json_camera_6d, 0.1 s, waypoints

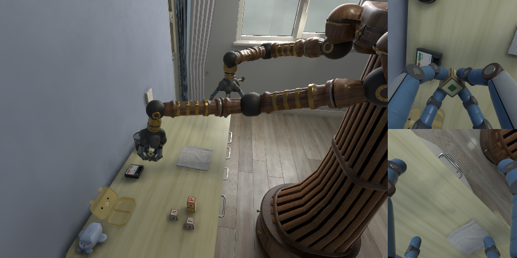R 203 -142 1331, 2 82 57, -20 56 -80, 195, tips 0 -110 179, 109 0 179, 0 109 179, -109 0 179. L -215 130 1094, -20 75 64, 69 -35 63, 28, tips 0 23 178, 24 0 178, 0 -25 178, -24 0 178. Camera 1588, -2 -82 -57
{"right": {"position": [0.203, -0.142, 1.331], "rotation": [0.980, 0.095, -0.173, -0.196, 0.565, -0.802], "gripper": 0.195, "thumb": [0.000, -0.110, 0.179], "index": [0.109, 0.000, 0.179], "middle": [0.000, 0.109, 0.179], "ring": [-0.109, 0.000, 0.179]}, "left": {"position": [-0.215, 0.130, 1.094], "rotation": [-0.696, -0.564, 0.444, 0.690, -0.354, 0.632], "gripper": 0.028, "thumb": [0.000, 0.023, 0.178], "index": [0.024, 0.000, 0.178], "middle": [0.000, -0.025, 0.178], "ring": [-0.024, 0.000, 0.178]}}

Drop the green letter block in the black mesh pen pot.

{"right": {"position": [0.204, -0.143, 1.330], "rotation": [0.980, 0.096, -0.172, -0.196, 0.566, -0.801], "gripper": 0.195, "thumb": [0.000, -0.110, 0.179], "index": [0.109, 0.000, 0.179], "middle": [0.000, 0.109, 0.179], "ring": [-0.109, 0.000, 0.179]}, "left": {"position": [-0.245, 0.078, 1.139], "rotation": [-0.684, -0.605, 0.408, 0.685, -0.339, 0.645], "gripper": 0.014, "thumb": [0.000, 0.012, 0.172], "index": [0.007, 0.000, 0.169], "middle": [0.000, -0.008, 0.170], "ring": [-0.008, 0.000, 0.170]}}
